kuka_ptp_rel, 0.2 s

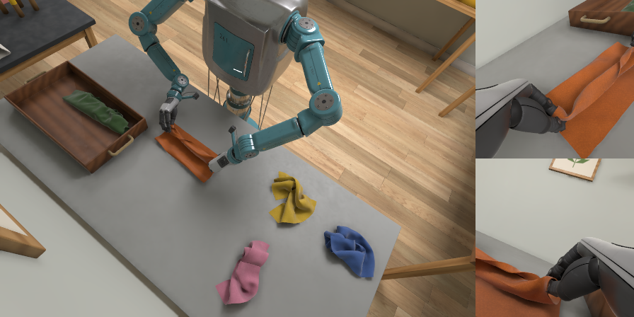R joints 57 32 -106 101 -47 -61 134, 498 -37 848, 57 45 -68, 77 0 64, 0, tips 14 38 125, 21 48 125, 4 46 125. L joints 92 51 -121 93 89 -24 34, 494 220 843, -27 -29 -92, -94 27 19, 0, tips 15 -44 125, 23 -51 126, 5 -47 126. Torso joints 325. Base. Camera 895 493 1792, -44 -20 -87, -59 79 12

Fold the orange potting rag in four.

R: PTP_REL {A1 1.43, A2 0.31, A3 1.05, A4 0.29, A5 1.91, A6 1.36, A7 -0.99}
R: GRIP(0.4)
L: PTP_REL {A1 0.31, A2 -0.13, A3 0.60, A4 -0.46, A5 1.25, A6 -0.83, A7 -1.07}
